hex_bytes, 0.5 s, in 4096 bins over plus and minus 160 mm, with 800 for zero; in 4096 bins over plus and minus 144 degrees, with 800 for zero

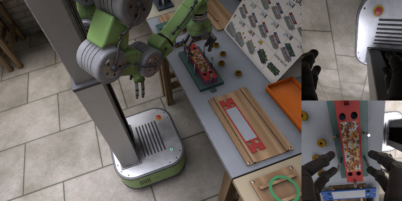R 105 688 789, 0 100 1, -98 0 -22, 63, tips 19 -40 146, 18 40 146, -18 39 146, -18 -40 147. L -251 1076 952, -27 96 5, 28 12 -95, 126, tips 18 74 147, 18 -74 147, -18 -74 147, -18 74 147. Base. Camera 1601, -12 78 61, 99 15 0

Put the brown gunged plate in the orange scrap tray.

84E80C8338057FD7DD7EE800800800800800800800800800800800800800800800800800800000800800800800800800800800800800800800800800800
